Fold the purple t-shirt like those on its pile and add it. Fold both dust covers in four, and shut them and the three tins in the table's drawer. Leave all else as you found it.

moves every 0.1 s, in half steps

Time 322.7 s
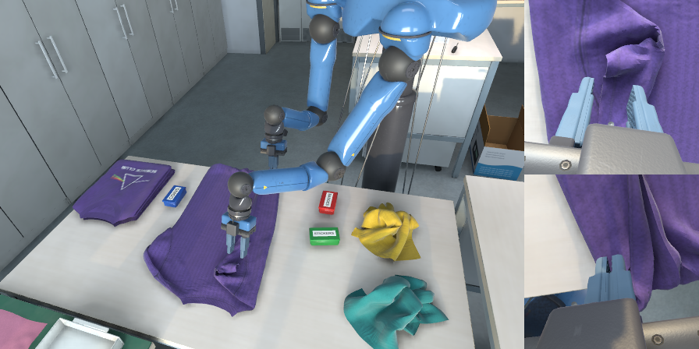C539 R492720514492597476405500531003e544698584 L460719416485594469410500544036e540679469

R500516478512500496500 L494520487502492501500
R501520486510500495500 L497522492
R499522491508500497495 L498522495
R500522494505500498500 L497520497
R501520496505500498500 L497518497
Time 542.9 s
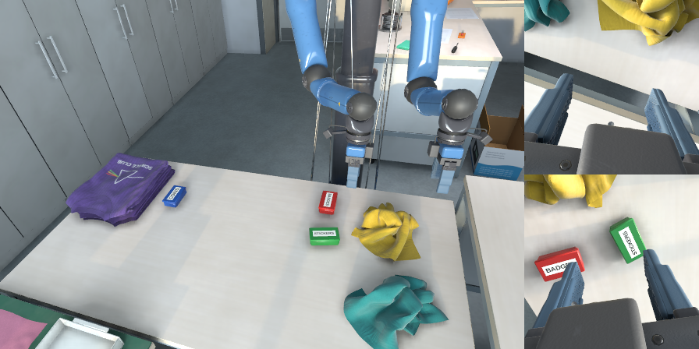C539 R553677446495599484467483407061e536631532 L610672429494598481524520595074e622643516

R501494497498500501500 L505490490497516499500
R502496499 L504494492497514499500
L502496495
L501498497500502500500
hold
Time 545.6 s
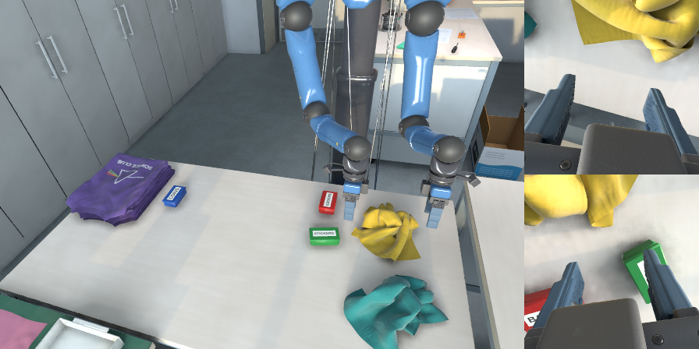C539 R553711445495598483467482407061e537666531 L610706428493598480532521592070e622677514

hold
hold
hold
R500502500500506500500 L500502500
R500502500501512497497 L499502498
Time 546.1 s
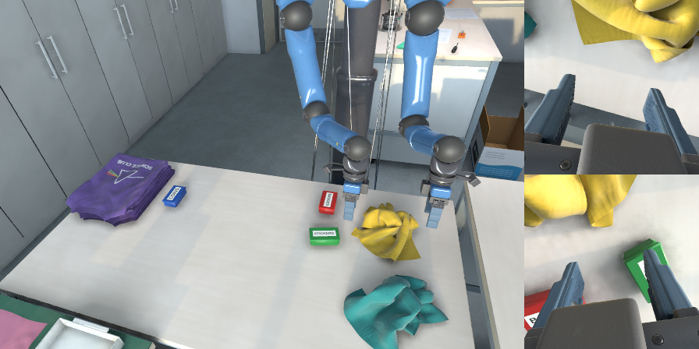C539 R553711445494598484464483408061e537666531 L610706428493598480532521592070e622677514

R500500500501514497500 L497502499502498499500
R500498500499514498500 L497500499502498499497
R500498500499516498500 L497500499502498499500
R500500500501518497500 L497500499
R500500500501520497500 L499500496500498500500
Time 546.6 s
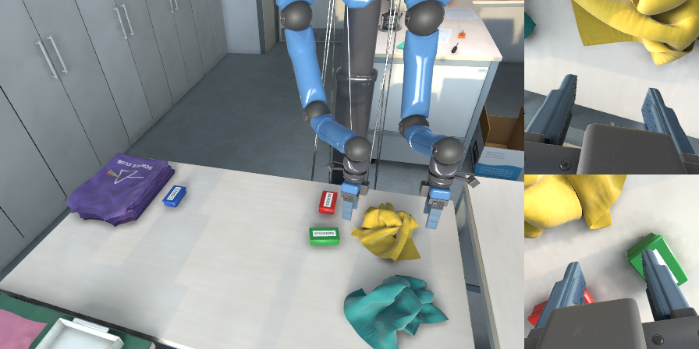C539 R553711445494599485450484415058e537665531 L610707427493598482531520593067e621676513

R500500500501520496500 L499502496500496500500
R500500500501520496500 L497502497502496499500
R500500500501522497500 L497500497502498499497
R502500499501522497500 L497500497502498499500
R502500499501524496500 L497502497502498499500
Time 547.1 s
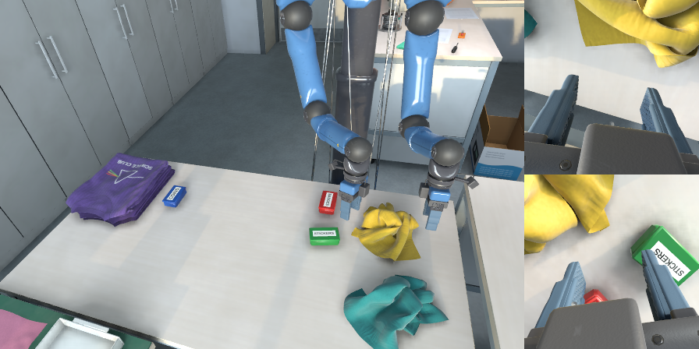C539 R553711445495599487433487427058e537665529 L609707426494598483528518594064e621676511

R500500500501524496500 L497504497502498499500
R500500500501526497500 L495502498502498499500
R500498500501526497500 L495502498502496499500
R502498499501526496497 L497502497502496499496
R502500499501528496497 L497502497502498499500
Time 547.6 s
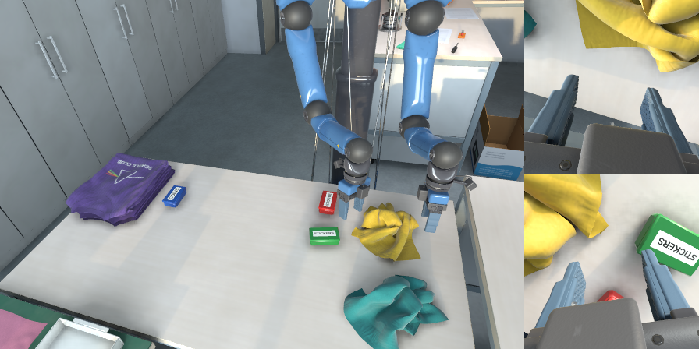C539 R554711445495599489416490447058e537664528 L608708425496599485526516595064e620675510

R499500498501528496500 L497502497502498499495
R500500500501528496500 L497504497502496499500
R502500499501530496500 L497504497502496499500
R502500499501530496500 L497502497502496499500
R502500499501530496500 L497502497502496499497
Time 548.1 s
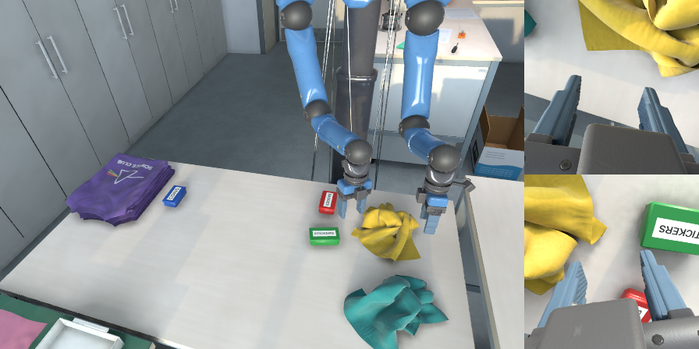C539 R554712444496600491404494473055e537663527 L607709424497599487522514596056e620674508

R500500500501530496500 L497504497502498499500
R500498500501530497500 L496504495502498499500
R500500500501532497500 L494502496502496499500
R501500497501532497497 L495504498504496499497
R501502497501532497500 L495506498504496499500
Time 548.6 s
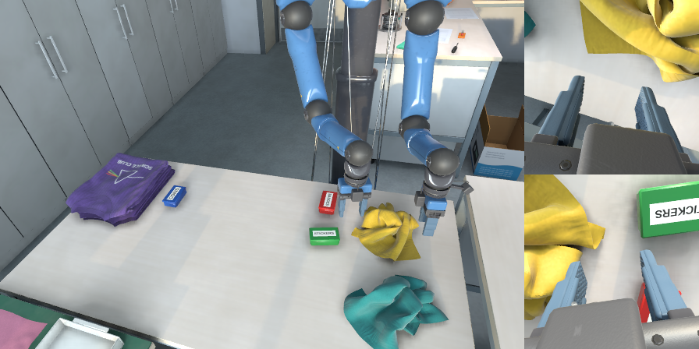C539 R554712444497600493400497503055e537662526 L606710423498599489520511597053e619673506

R502502499499532498500 L495504498502496499500
R500504500499532498500 L497502497502496499500
R500504500501534497500 L497504497503496501496
R500504500501534497500 L497504497503496501500
R502504499501532497500 L497504497502496499500
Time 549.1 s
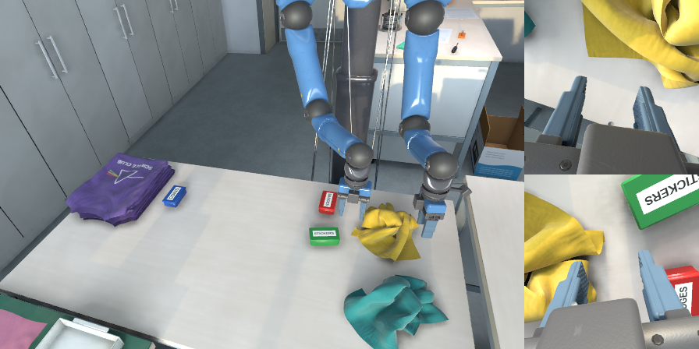C539 R554713444497600495406499534052e537661525 L605711422498600491516509598049e618672504

R502504499501532497500 L495504498
R500504500499532498500 L495504498502496499500
R500504500499532498500 L497504497
R502504499501532497497 L497506497502496499496
R502504499501532496500 L497506497502496499500
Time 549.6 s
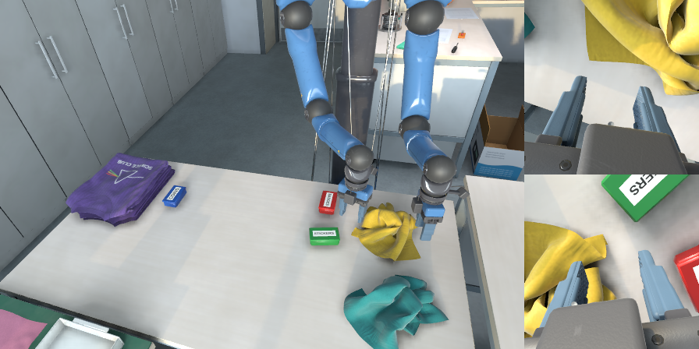C539 R555714443498600496422501562052e537660524 L603713421499600493512507599049e617671503

R502504499501532496500 L497504497502496499495
R502506499501532497500 L495506498503496501500
R502504499500532500500 L495506498503496501500
R500504500500532500500 L497506497502496499500
R500506500500530500500 L497506497500496500500
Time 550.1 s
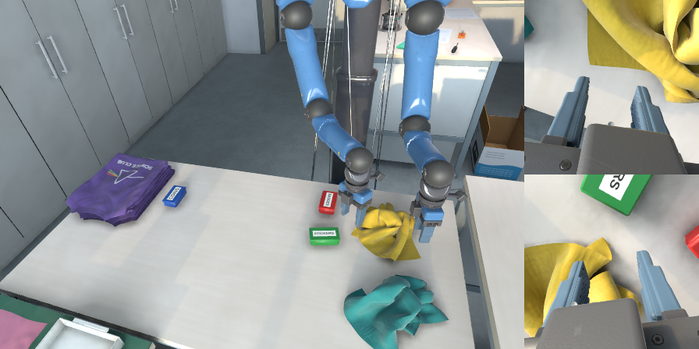C539 R555716443498600497445502583049e537659523 L602715420500600495508505600044e617670501

R502506499501530497500 L495506498500496500500
R503504501501530497500 L495506498502496499497
R500504500500528500500 L497504497
R502504499500528500500 L497504497502496499500
R502504499500528500500 L497506499
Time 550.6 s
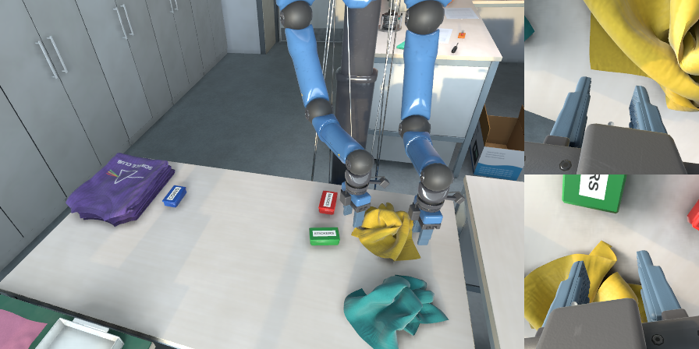C539 R555717443499600498470501595049e538659522 L601717419500600497505503600041e616670499

R502504499500528500500 L497506499503498501500
R502504499500526500500 L497506499503496501500
R501504497501526497500 L497506499500496500496
R500506500501526497500 L496506499500496500500
R500506500500524500500 L495506498
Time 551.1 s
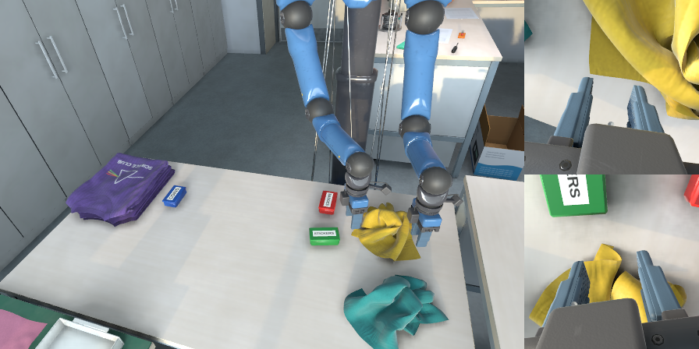C539 R556719443499600499496501600049e538658521 L600719419500600498501502600037e616669498

R502506499500522500500 L497504497502498499500
R502504499500522500500 L497504499502498499500
R500504500500522500500 L497504499500496500500
R502504499500520500500 L497506499500496500497
R502502499501518497500
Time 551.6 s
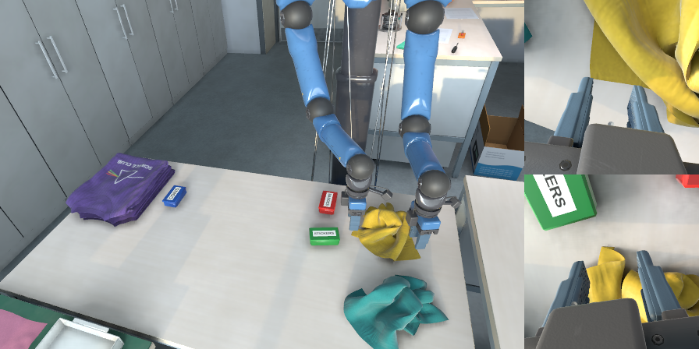C539 R556720442499600500516501599049e538657521 L599720418500600499499501600037e615668497

R501502502501518497500 L499504498502498499500
R500504500500518500500 L497504499
R502504499500516500500 L497504499
R502502499500514500500 L498504501500498500500
R500502500500512500500 L500502500
